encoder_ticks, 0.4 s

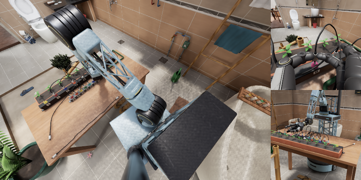R joints -20 47 -8 120 -150 57 -91, 841 60 120, 92 -23 -32, -24 -97 -1, 5, tips 0 -17 159, 30 89 179, 0 11 161, -30 88 179. Torso joints 497. Base. Camera -8 163 831, 39 -30 -87, -61 -79 0
1821,2584,1958,3413,338,2697,1011,5,0,-17,159,30,89,179,0,11,161,-30,88,179,497,0,0,2048

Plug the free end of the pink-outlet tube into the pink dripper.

1818,2602,1954,3404,340,2710,1009,0,0,-3,150,30,93,177,0,-10,147,-30,93,177,497,0,0,2048
